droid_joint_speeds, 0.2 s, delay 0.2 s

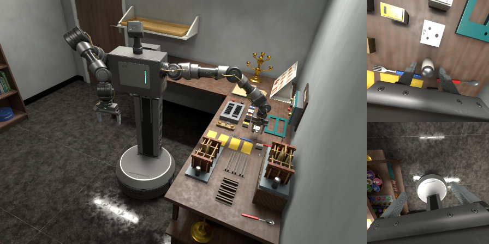R joints 133 -4 -134 110 -34 27 -159, 455 -35 233, 0 0 -100, 0 -100 0, 110. L joints 30 101 -106 55 -19 43 -118, 51 878 61, 0 1 -100, 20 98 1, 56. Torso joints 725. Base. Camera 1468 586 1063, -80 -14 -58, -21 97 6

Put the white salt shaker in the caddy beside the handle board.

[0.00, 0.00, 0.00, 0.01, 0.00, 0.00, 0.00, 0.00, 0.00, 0.00, 0.00, 0.01, 0.00, -0.01, 0.00, 0.49, 0.000, 0.000, 0.000, 0.00]
